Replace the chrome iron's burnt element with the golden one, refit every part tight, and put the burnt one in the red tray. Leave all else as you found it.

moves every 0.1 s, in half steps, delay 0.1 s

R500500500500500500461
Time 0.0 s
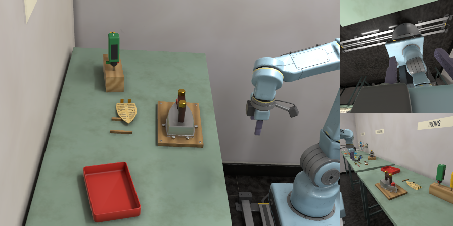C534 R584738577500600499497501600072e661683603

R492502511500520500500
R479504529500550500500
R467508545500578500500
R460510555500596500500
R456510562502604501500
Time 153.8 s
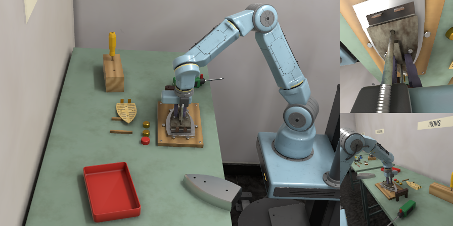C534 R532780657500600505400501495017e595697694

R500500500500500500483
hold
hold
hold
hold
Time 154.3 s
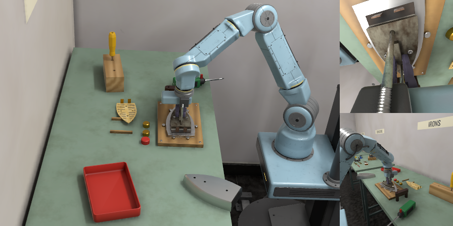C534 R532781657500600505400501495012e595697694

hold
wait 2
R500496500
R500494500
R500492500
R500490500
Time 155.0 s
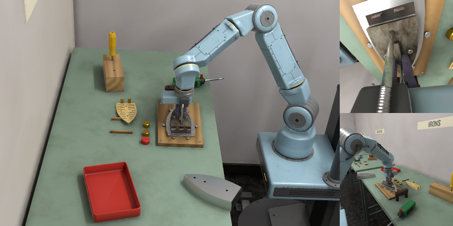C534 R532780657501600505400501495011e595697694

hold
R500492500
hold
R500492500
R500492500
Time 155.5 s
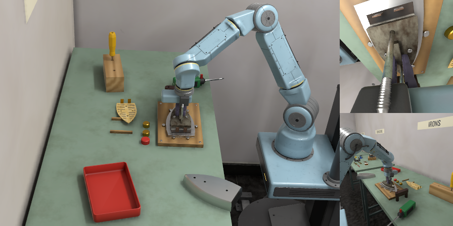C534 R532779657500600505400501495011e596696694

R500492500
R500488500
R500488500
hold
hold
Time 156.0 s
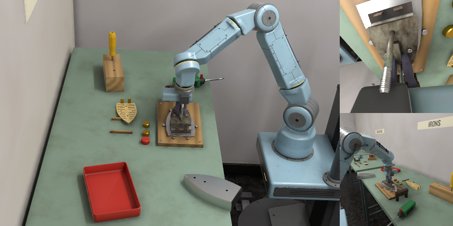C534 R532778657500600505400501495011e597696693

R500466500e510494503
R500434500
R500412500
R501408498
R502404494
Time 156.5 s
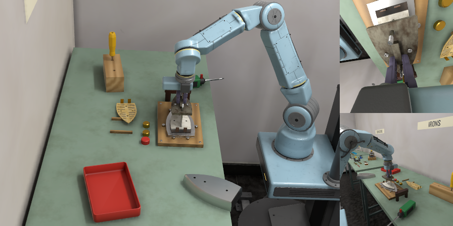C534 R532764657500600505400501495011e601693693

R501410481
R504444444
R509480405500502500500
R511496385
R513498386e462518460
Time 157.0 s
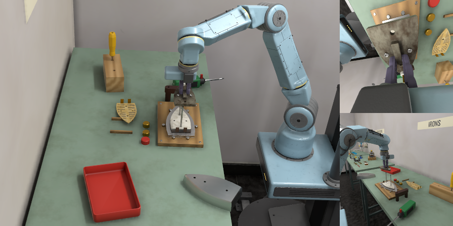C534 R533749642501600505400501496011e602692686

R512502388
R512508391499502502500
R512530398
R509556415
R508584441
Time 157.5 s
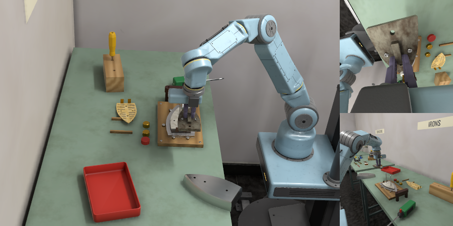C534 R537754613500600505400500497011e592698673

R507598463500502500500
R504600481e459530495
R501592491498500499500e462530502
R501564498
R502540501
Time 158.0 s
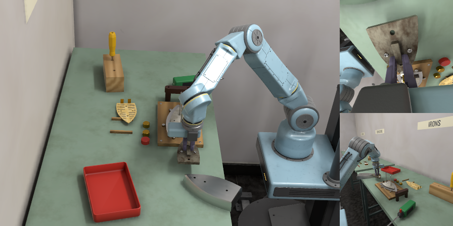C534 R538780605501600505400501498011e581706668

R500526503
R499522502
R500522500
R502520501
R500512500
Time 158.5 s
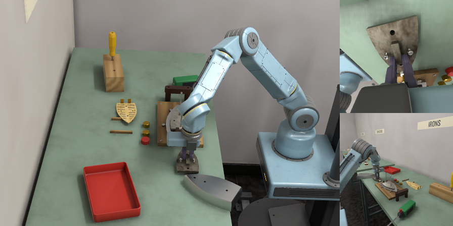C534 R538789605501600505400501498011e578709668

R500504500500500500510
R500500500500500500505
hold
hold
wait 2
R502470504
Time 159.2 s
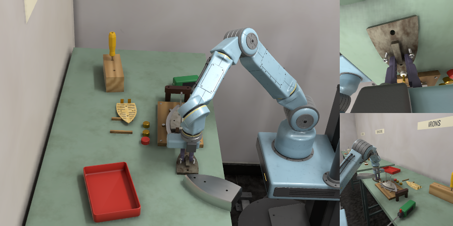C534 R538789605501600505400501498017e577709668

R503442512502500501540
R505442548506500502540
R502462583510498500540
R501474604513498499540
R502478610513498499535e541468549
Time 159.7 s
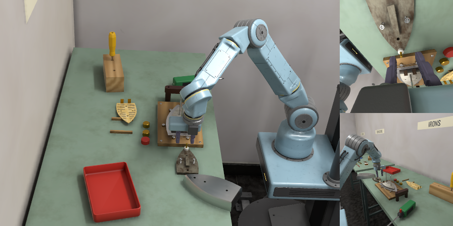C534 R538778618500599510400500497043e585702673

R504480611513498499500e541472546
R502482610514498501500
R503482608514500501500
R503484608514500501500
R502504590512498501500
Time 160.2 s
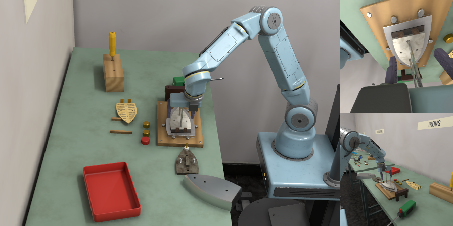C534 R539772652499597524400500496072e600693685

R501524564507498500500
R500532534
R499528512503500500500
R500516500
hold
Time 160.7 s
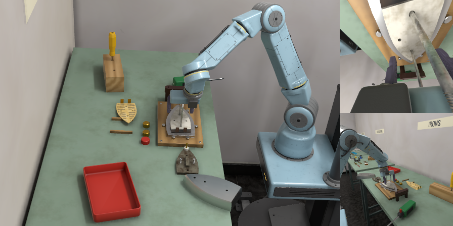C534 R539779661499596528400501495072e600693688

hold
hold
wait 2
R500514497
R501528496499500502500
R497528498
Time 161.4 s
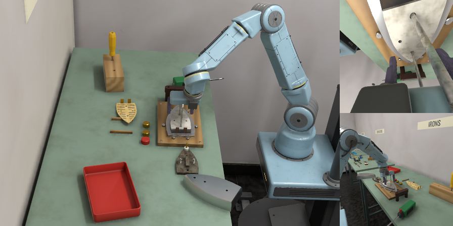C534 R539781660499596528400500495072e599694687

R496518499e484510508
hold
R500502500
hold
R500500500500500500460
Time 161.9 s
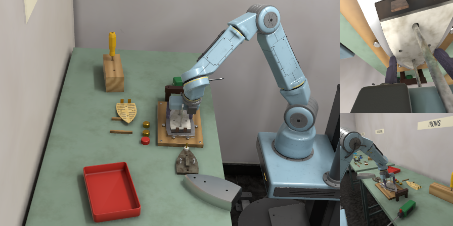C534 R539784660498596527400500495072e597695689

R500500500500500500460
R500500500500500500460
R500500500500500500490
R500500500500500500490
R500500500500500500490
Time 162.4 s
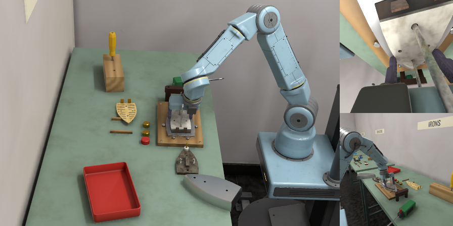C534 R539784660498596527400500495066e597695688

hold
hold
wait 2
R500468500
R500432500
R500410500
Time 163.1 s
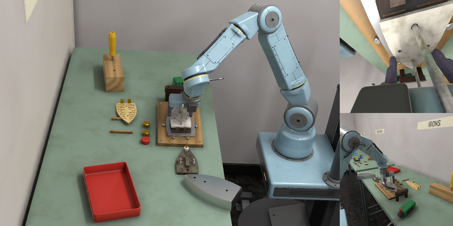C534 R539779660499596527400500495066e598694688

R499404502
R500400500
R497404493
R483438456
R469476416
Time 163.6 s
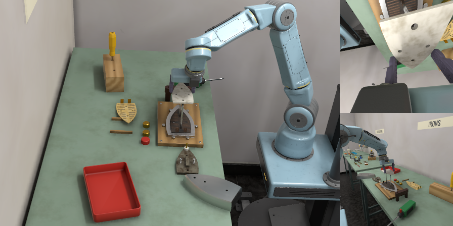C534 R537753656498596527400499495066e607690684

R459504392501502498500e416538467
R460514388500502500500e412546454
R460520385
R461522386
R462536392
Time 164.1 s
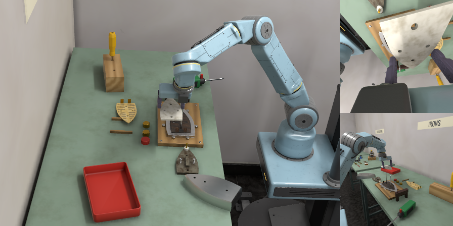C534 R527756625499596527400500496066e585702669

R467556405499502502500
R475582428
R483604451e453554473
R490610473e455548490
R493604485e464542499
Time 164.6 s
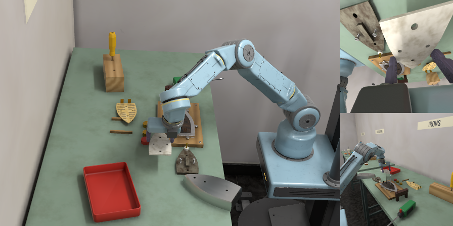C534 R521779608499596527400500497066e572717657

R499576494e474528501
R500548500e485518504
R502520501
R500506500500500500510
hold
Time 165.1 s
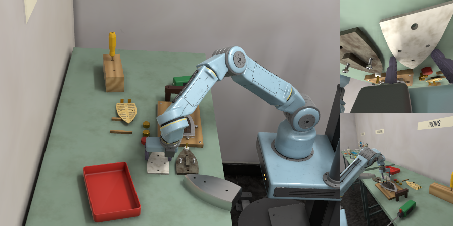C534 R520791607499596527400500497066e568722657

hold
hold
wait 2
R502470501
R504440501
R504428501
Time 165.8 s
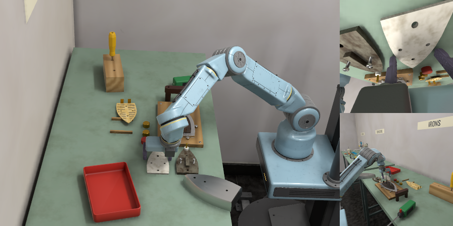C534 R521787607499596527400500497072e570719657

R500440500
R500464500
hold
R500500500
hold
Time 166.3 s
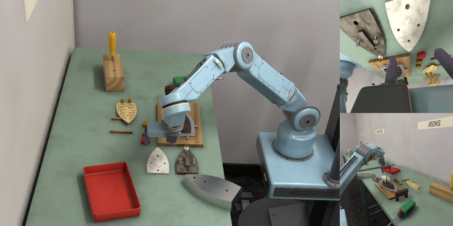C534 R521776607499596527400500497072e573716656

B500502500
B500510500
B500524500
B500535500
B500538499
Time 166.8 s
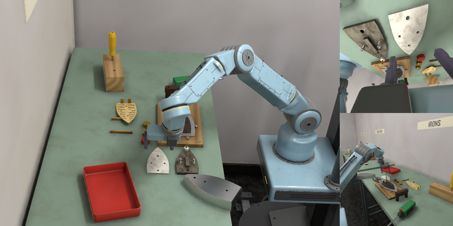C534 R521776600499596527400500497072e573716651

B500530499
B500515500
hold
hold
hold
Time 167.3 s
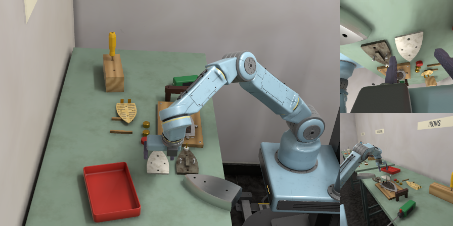C534 R521776590499596527400500497072e573716638

hold
hold
R507484515489522502460
R515468533476544502460
R519464556468560507460
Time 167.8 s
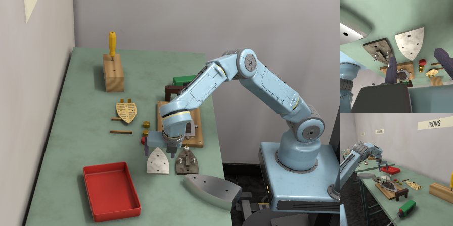C534 R522774592501598521400499509070e574715641

R524474566465572512460
R528484577464578516460
R528492581465576522472
R524498584469576527500
R523498585473576530500e617440540
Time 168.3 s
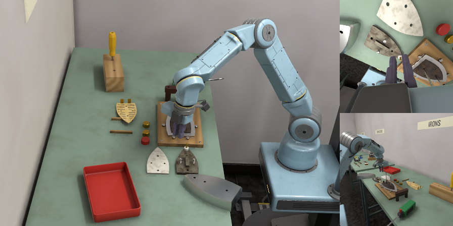C534 R529769612489599491429499570012e591699667

R523498588478576534500
R523500595484576536500
R518516577491562530500
R512536555495546524500
R507540532497528515500
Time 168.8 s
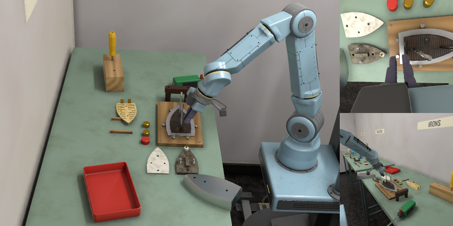C534 R535773636452588496490500600011e623685666

R503532510
R499522502
hold
hold
R501502498
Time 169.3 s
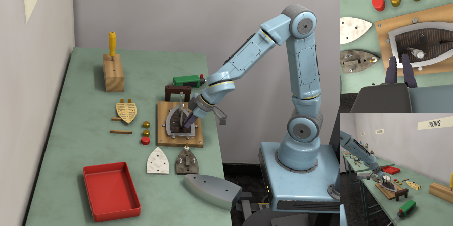C534 R535778638450587497495500600011e621685665

R501518498
R498532499
R498528503
R500516507
R500508507
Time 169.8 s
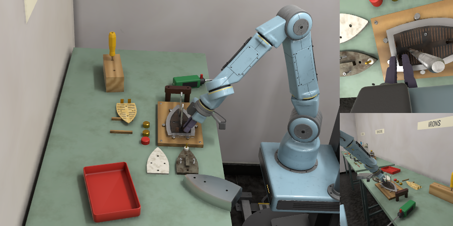C534 R535783638450587497495500600011e617686665

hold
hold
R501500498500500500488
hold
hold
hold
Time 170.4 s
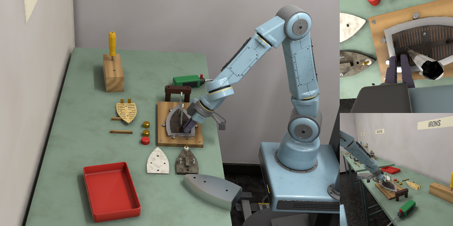C534 R535784638450587497495500600004e617686665

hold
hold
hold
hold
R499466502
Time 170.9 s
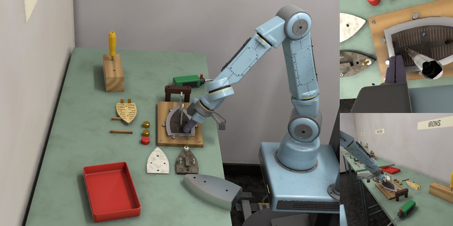C534 R535784639450587498495500600000e617686665

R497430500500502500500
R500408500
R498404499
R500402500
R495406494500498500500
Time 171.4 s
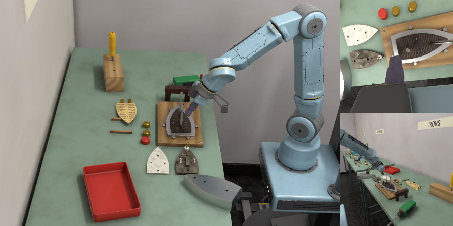C534 R535760638450587498496500600000e632683662

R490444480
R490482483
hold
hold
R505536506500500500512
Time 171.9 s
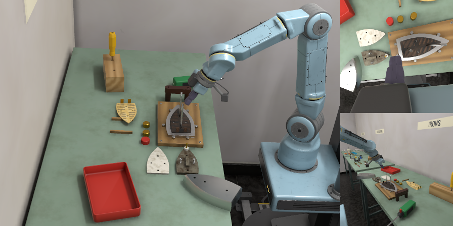C534 R533753636450587497495500600000e632683661

R509572511
R507594510
R504598505
R502578501
R503546500
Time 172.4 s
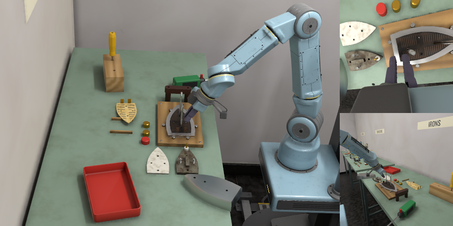C534 R534774638450587497495500600012e625684664

R503520500
hold
R500500500
hold
R500502500
R500516500500498500500
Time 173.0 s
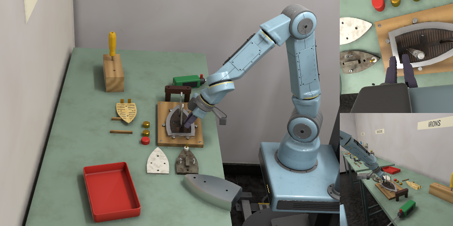C534 R535778638450587498495500600012e621685665

R502532501500496500500
R502530504
R500516507
R499506504
hold
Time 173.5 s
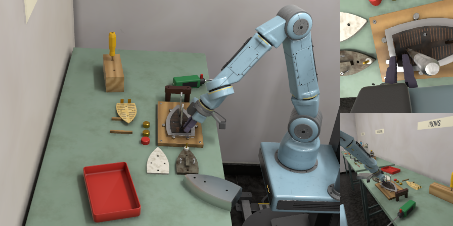C534 R535783639450587497493500600012e618686665

R500500500
R500500500500500500488
hold
hold
hold
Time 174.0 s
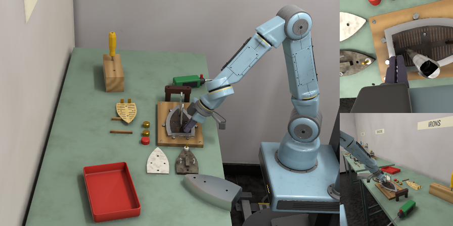C534 R535784639450587497493500600001e617686665

hold
hold
hold
hold
R499468502
R499436502
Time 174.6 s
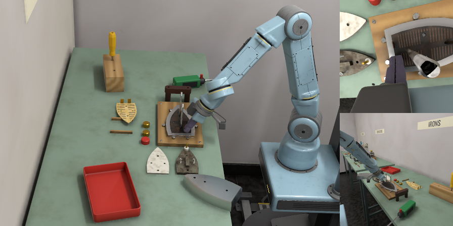C534 R535783639450587497493500600000e617686665

R502416501
R500412500
R500408500
R496412495
R483432473500498500500
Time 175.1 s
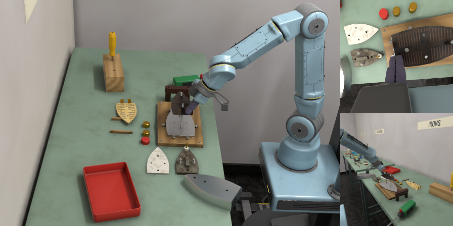C534 R535762639450587497493500600000e631683662

R468454445500496500500
R456486421500494500500
R450508405502494501500e403522519
R445518399502494501500
R445516399499494502500
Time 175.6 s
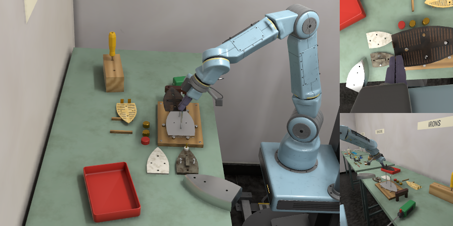C534 R525753620451587495489500599000e613687664

R448516398499492502500
R448516398499492502500
R448516398500494500500
R448516398502494501500
R448518401500492503500
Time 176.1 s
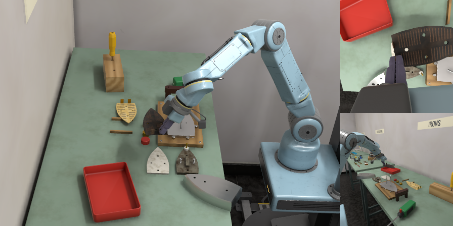C534 R512757594451587492483500599000e594697655

R448516401499492502500
R446516400500494500500
R450518402500494500500
R452522409499494502500e454582417
R455528416499494502500e461588418
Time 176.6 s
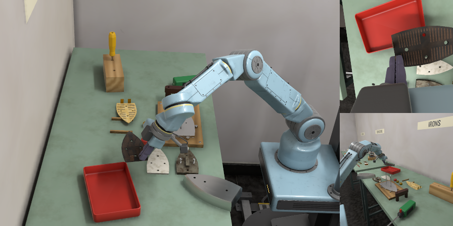C534 R496762564452587488476500597000e574720629

R461542428499494502500e470586422
R468558438e477582432
R478558459500498503500e483560458
R490546483e491526489
R498524499
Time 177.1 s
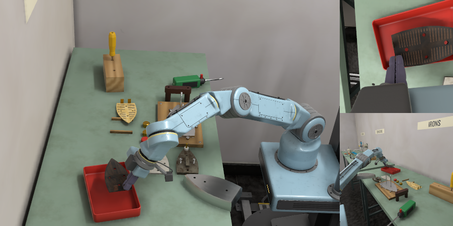C534 R488776548452587487473500596000e568738614

hold
hold
R500498503
hold
hold
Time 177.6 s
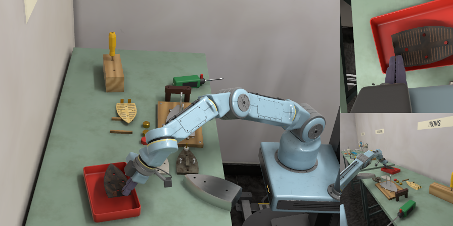C534 R488778548452586487473500596000e568737615

R502512501
R502530504
R501542506501498498500
R501544506
R502536504
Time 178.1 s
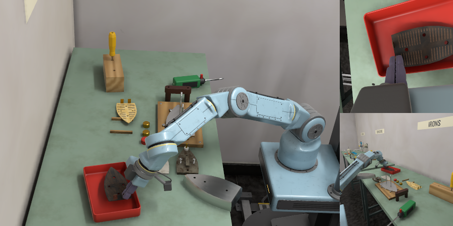C534 R488783549452587487472499596000e567737617

R502524501
R500514500
R500506500500500500510
R500502500500500500506
R500502500
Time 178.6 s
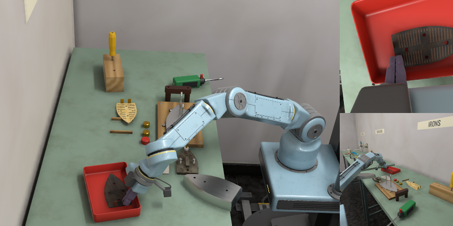C534 R488789550452587486472500596007e566738618

hold
hold
R500500500
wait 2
R500466500500502500500
R501438508500510497500
R501446553501536491500
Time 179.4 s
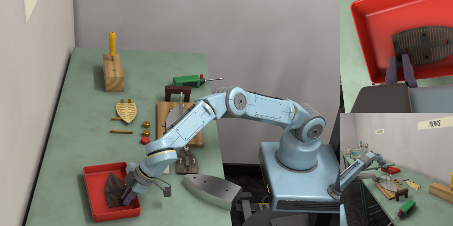C534 R488784550452587487474500596012e568736617

R496474601504564484500
R496486625502578480500
R499494628498582479500e487492535
R498496629495584479500
R498498629494584478500
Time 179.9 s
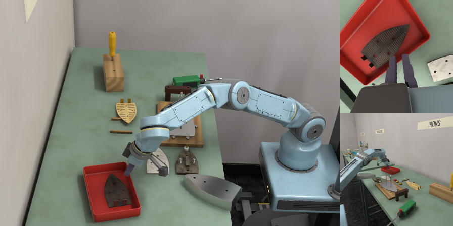C534 R488778575465593511528499596012e568732622

R501496626490584480500
R502498624487582483500
R501496626486584485500
R500496620484582488500
R497496621481582492500
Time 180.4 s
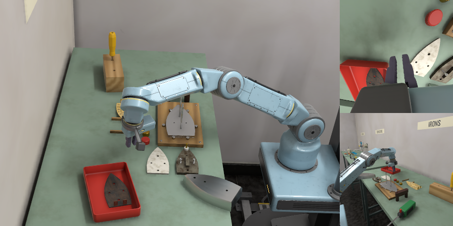C534 R488777612497599515591496540012e563729641

R497494621479582495500e497480596
R496496618480582498500e505478600
R495496617479582502500
R494494614479580505500
R492492617480580508500
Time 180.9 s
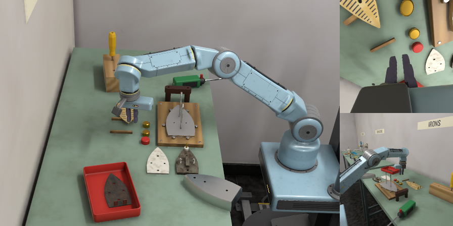C534 R486776641504600496596495472012e564724662

R489494618482580512500
R490494621485582514500
R490492621487582518500e539472562
R489496618489578519500e538476554
R490510606493568517500e529482538
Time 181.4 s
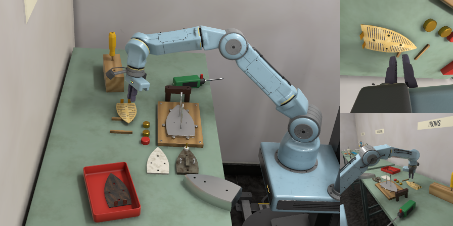C534 R483774674484597483550493413012e573716682

R492524583495556514500
R496534546497532508500
R499532514
R498520499502500501500
hold
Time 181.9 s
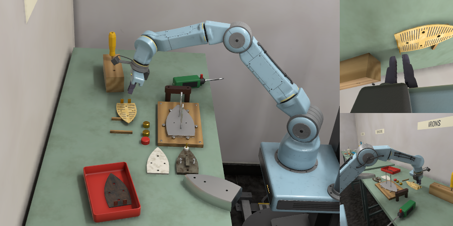C534 R482781692469594489511492401012e577714688

R500500500
hold
R501504498
R502520494496496505500
R501534491495494511500
